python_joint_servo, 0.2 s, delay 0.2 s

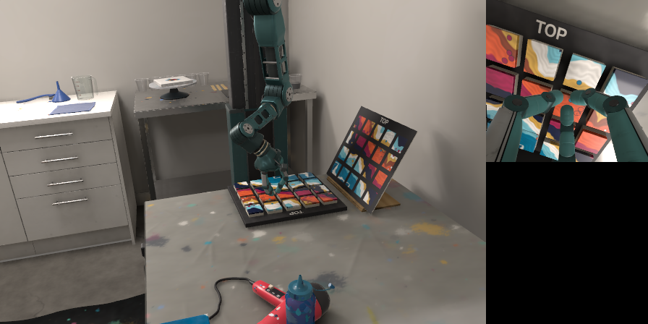R joints 44 -21 101 38 -108 60, 202 -17 78, -3 12 -99, -18 -98 -11, 12, tips 0 -15 151, 12 7 151, -12 7 151. Torso joints 816. Base. Camera 1455 -319 705, -92 15 -37, 18 98 -6
arm.servo_j([0.773, -0.362, 1.761, 0.656, -1.892, 1.047])
arm.gripper.move(0.012)
arm.move_thumb(0.000, -0.015, 0.151)
arm.move_index(0.012, 0.007, 0.151)
arm.move_middle(-0.012, 0.007, 0.151)
torso.move(0.816)
base.move(0.000, 0.000, 0.000)

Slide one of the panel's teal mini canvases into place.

arm.servo_j([1.303, -0.591, 1.904, 0.285, -1.916, 0.589])
arm.gripper.move(0.015)
arm.move_thumb(0.000, -0.016, 0.152)
arm.move_index(0.014, 0.008, 0.153)
arm.move_middle(-0.014, 0.008, 0.153)
